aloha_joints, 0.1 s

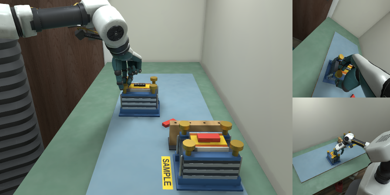R joints 4 54 90 81 -68 -50, 420 -450 125, 0 0 -100, 71 71 0, 33, tips 15 23 124, 24 70 125, 6 71 125, -10 40 66, -21 39 60. Torso joints 449. Base. Camera 146 -1115 398, 43 80 -41, 88 -48 -1
[0.062, 0.946, 1.569, 1.417, -1.186, -0.865, 0.34, 0.015, 0.023, 0.124, 0.024, 0.070, 0.125, 0.006, 0.071, 0.125, -0.010, 0.040, 0.066, -0.021, 0.039, 0.060, 0.449, 0.000, 0.000, 0.000]

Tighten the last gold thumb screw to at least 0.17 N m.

[0.065, 0.934, 1.558, 1.409, -1.188, -0.874, 0.34, 0.015, 0.023, 0.124, 0.024, 0.070, 0.125, 0.006, 0.071, 0.125, -0.010, 0.040, 0.066, -0.021, 0.039, 0.060, 0.449, 0.000, 0.000, 0.000]
